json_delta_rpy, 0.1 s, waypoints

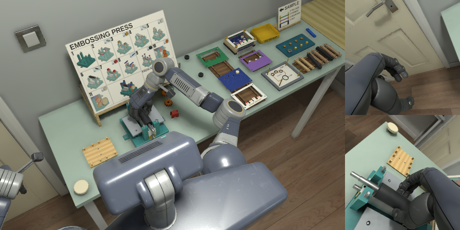R 543 -188 107, 0 0 -100, -1 100 0, 26, tips 15 27 124, 24 67 126, 7 68 125, -10 43 56, -22 42 51. L 432 310 201, 0 0 -100, -94 -35 0, 37, tips 15 -20 124, 24 -72 125, 6 -73 125, -10 -40 66, -21 -39 59. Base. Camera -157 84 1124, 51 -30 -81, -51 -86 0

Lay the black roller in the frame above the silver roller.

{"right": {"position": {"x": -0.3, "y": -0.2, "z": -5.6}, "rotation": {"roll": 0.0, "pitch": -0.6, "yaw": 0.1}, "grip": 0.12, "thumb": {"thumb_x": 1.8, "thumb_y": 25.1, "thumb_z": -8.2}, "index": {"index_x": -1.5, "index_y": -13.6, "index_z": -4.0}, "middle": {"middle_x": -1.2, "middle_y": -11.9, "middle_z": -4.1}, "ring": {"ring_x": -0.1, "ring_y": 0.3, "ring_z": -0.3}, "little": {"little_x": 0.9, "little_y": -0.9, "little_z": 0.1}}, "left": {"position": {"x": 0.0, "y": 0.1, "z": 0.0}, "rotation": {"roll": 0.1, "pitch": 0.0, "yaw": -0.3}, "thumb": {"thumb_x": 0.1, "thumb_y": 0.1, "thumb_z": 0.0}, "index": {"index_x": -0.1, "index_y": 0.4, "index_z": 0.0}, "middle": {"middle_x": 0.0, "middle_y": -0.1, "middle_z": 0.0}, "ring": {"ring_x": -0.1, "ring_y": 0.1, "ring_z": -0.3}, "little": {"little_x": 0.8, "little_y": -0.1, "little_z": -0.9}}, "base": {"forward": 0.2, "left": 0.0, "turn_left": 0.0}}
